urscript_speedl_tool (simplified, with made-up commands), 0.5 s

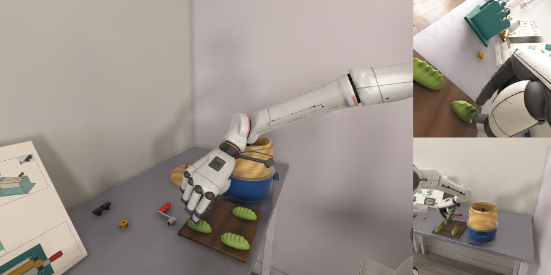R -21 374 458, -34 94 6, -50 -13 -86, 5, tips 21 48 176, 22 86 178, 9 62 105, -14 57 94, -30 56 84. Base. Camera 428, 0 29 96, 100 0 0

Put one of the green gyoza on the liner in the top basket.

speedl(in_tool([0.000, 0.000, 0.001, 0.00, 0.00, 0.00]), a=5)
rq_move(255)
set_thumb([0.000, 0.008, 0.000])
set_index([0.001, -0.008, 0.000])
set_middle([0.000, 0.000, 0.000])
set_ring([0.000, 0.000, 0.000])
set_little([0.000, 0.000, 0.000])
set_base([0.000, 0.000, 0.000])
